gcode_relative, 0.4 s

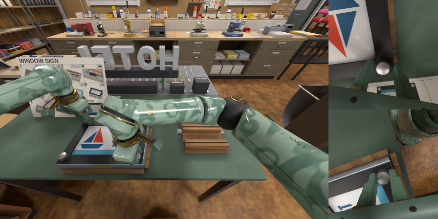R 343 96 69, 0 0 -100, -99 13 0, 24. L 502 357 70, 0 0 -100, 36 93 0, 38. Base. Head 0 44. Camera 180 0 451, 72 0 -70, 0 -100 0

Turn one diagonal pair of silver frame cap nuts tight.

T1 G91 G1 X0.5 Y-0.6 Z0.0 A0.0 B-0.1 C-5.5 S14.2
